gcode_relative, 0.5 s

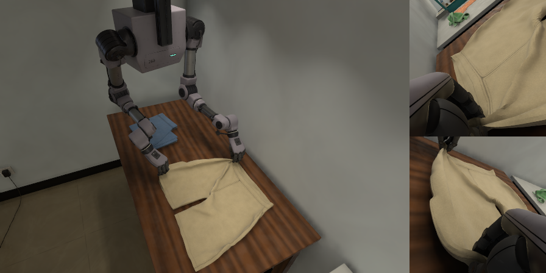R 280 -191 70, 0 0 -100, 90 43 0, 0, tips 16 45 121, 21 59 125, 5 61 124, -12 56 122, -30 56 109. L 459 182 42, 0 0 -100, -96 28 0, 0, tips 16 -44 122, 21 -58 125, 5 -58 125, -11 -53 122, -30 -54 110. Base. Camera 1033 -629 1015, -55 54 -64, 68 73 4

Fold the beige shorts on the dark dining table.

T1 G91 G1 X30.0 Y-10.6 Z46.2 A0.0 B-0.1 C-1.5 S0.0
T2 G91 G1 X13.1 Y-3.0 Z24.8 A0.0 B0.3 C-2.0 S0.0
